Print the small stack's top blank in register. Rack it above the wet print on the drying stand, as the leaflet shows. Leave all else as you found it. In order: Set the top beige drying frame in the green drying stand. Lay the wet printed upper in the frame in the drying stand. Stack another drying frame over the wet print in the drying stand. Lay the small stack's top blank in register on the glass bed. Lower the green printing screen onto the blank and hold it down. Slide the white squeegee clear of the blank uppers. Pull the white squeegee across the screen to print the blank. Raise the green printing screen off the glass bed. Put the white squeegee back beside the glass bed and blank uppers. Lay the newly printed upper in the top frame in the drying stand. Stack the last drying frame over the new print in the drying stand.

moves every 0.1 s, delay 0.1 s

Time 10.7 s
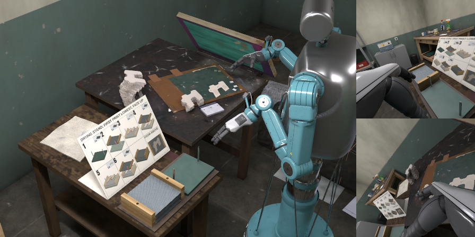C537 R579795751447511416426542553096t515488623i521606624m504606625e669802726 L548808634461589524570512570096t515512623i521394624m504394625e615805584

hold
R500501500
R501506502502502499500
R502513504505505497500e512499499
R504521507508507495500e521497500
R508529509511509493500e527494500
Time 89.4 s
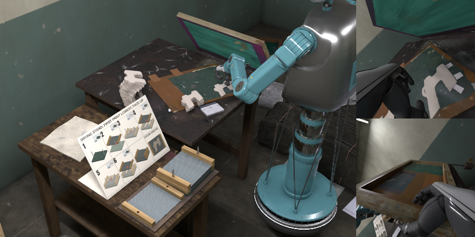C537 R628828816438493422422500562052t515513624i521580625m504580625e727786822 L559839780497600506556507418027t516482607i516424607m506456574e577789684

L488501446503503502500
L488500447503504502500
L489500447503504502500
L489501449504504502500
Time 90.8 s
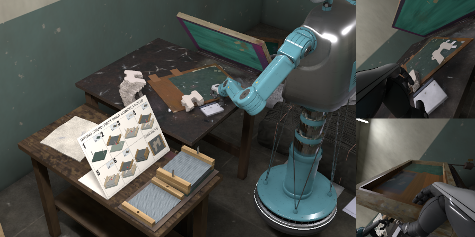C537 R628828816438493422422500562052t515513624i521580625m504580625e727786822 L549839740492598515547518414027t516482607i516424608m506456574e576772644

Lt502514515i501482517m499488533
Lt498524515i503477514m498459547
Lt498524508i504482507m498445539
Lt499516502i502492501m499454519
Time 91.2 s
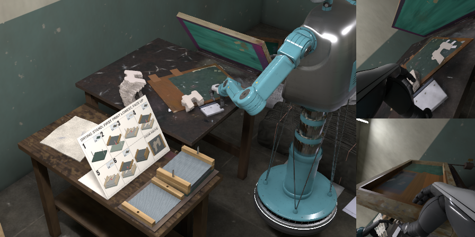C537 R628828816438493422422500562052t515513624i521580625m504580625e727786822 L549839740492598515547518414078t516504624i518399625m504423622e576772644

Lt500506499i503495499m500475502
Lt499503499m500487499
hold
hold
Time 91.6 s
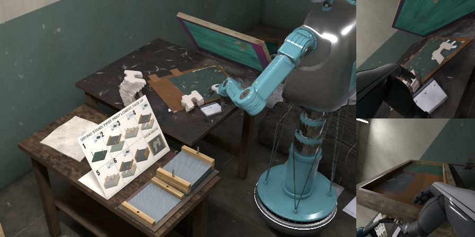C537 R628828816438493422422500562052t515513624i521580625m504580625e727786822 L549839741492598515547518414096t515511623i521394624m504395625e576772644

Lt500501500
Rt500502500i500499500m500499500 Lt500496501i500503501m500501500
Rt500505500i500495500m500495500 Lt500487502i500511501m500507500
Rt500505500 Lt500483501i500516501m500512500
Rt500505500i500495500m500495500 Lt500485501i500513500m500512500
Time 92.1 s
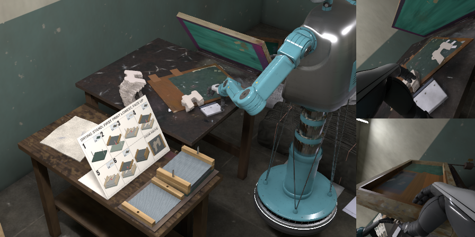C537 R628828816438493422422500562045t515517624i521576625m504577625e727786822 L550839740492598515547518414084t515502624i521405625m504401625e576772644

Rt500504500i500495500m500495500 Lt500488500i500512500m500512500
Rt500504500i500495500m500495500 Lt500487500i500513500m500512500
Ri500495500m500495500 Lt500486500i500513500m500512500
Rt500503500i500495500m500495500 Lt500488500i500512500m500512500
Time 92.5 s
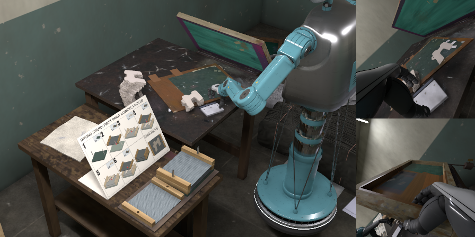C537 R628828816438493422422500562035t516521624i521571625m504571625e727786822 L550839740492598515547518414053t515486624i521421625m504416625e576772644

Rt500504500i500501500m500495500 Lt500497500i500505500m500512500
Rt499500500i500501500m500501500 Lt500498500i500504500m500505500
Rt500507499i500495499m500498499 Lt500498500m500505500
Rt501516496i500488497m500494497 Lt500496500i500504500m500500499
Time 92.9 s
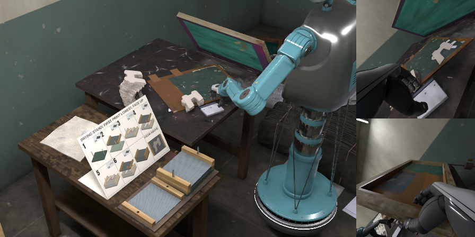C537 R628828816438493422422500562033t515522624i521571625m504571626e727786822 L550839740492598515547518414039t515480624i521427625m504425625e576772644

Rt502525492i499482495m500490496 Lt500501500i500501500m500501500
Rt502524493m500490497 Lt501500500i500499500m500501500
R500500500t502524493i499483495m500490497 Lt501500500i500499500
Lt500499500i500499500
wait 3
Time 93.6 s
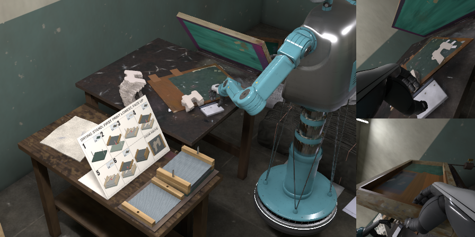C537 R628828816438493422422500562030t515524624i521568625m504569625e726786822 L549839740492598515547518414036t515479624i521428625m504427625e576772644

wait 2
R498501497503500498500
R495503493507500495500
R492506490510500492500
R491507488511500490500
R491508488512500490500
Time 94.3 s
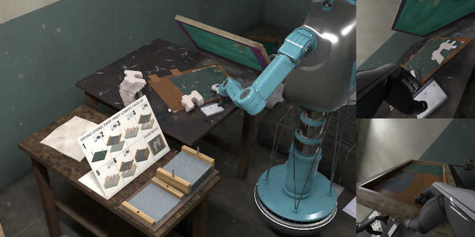C537 R626829813438506422422500562030t516524624i521568625m504569625e728784823 L550839741492598515547518414036t515479624i521428625m504427625e576772644

R492509489512500490500
R492510489512500490500
R492510490512500490500
R493511490512500490500
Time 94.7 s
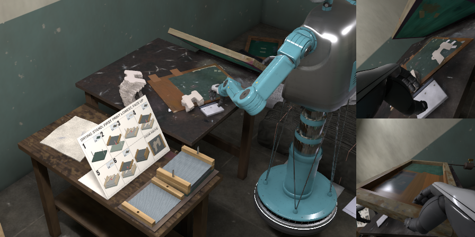C537 R622834809440528425422500562030t516524624i521568625m504569625e729783825 L550839740492598515547518414036t515479624i521428625m504427625e576772644

R493511491512500490500
R494511492512500490500
R494512492512500491500
R495512493512500491500 L500503500
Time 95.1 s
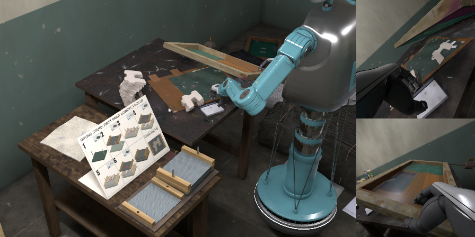C537 R620839805446549432422500562030t516524624i521568625m504569625e727782827 L549839740492598515547518414036t515479624i521428625m504427625e576772644

R496512494511500491500 L500506500
R497510496509500493500 L499509500
R498508497507500494500 L499509500
R499506498506500495500 L499509500
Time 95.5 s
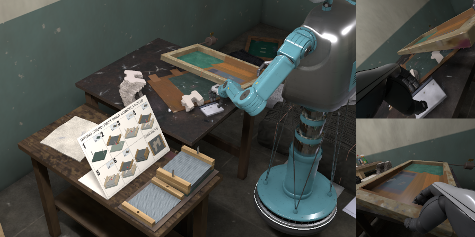C537 R618844803452564440422500562030t516524624i521568625m504569625e723782829 L549842740492598515547518414036t515479624i521428625m504427625e577773645

R499505498505500496500 L499509500
R499506498504500497500 L499509500
R499506499504500497500 L500508500
R500505499504500497500 L500506500
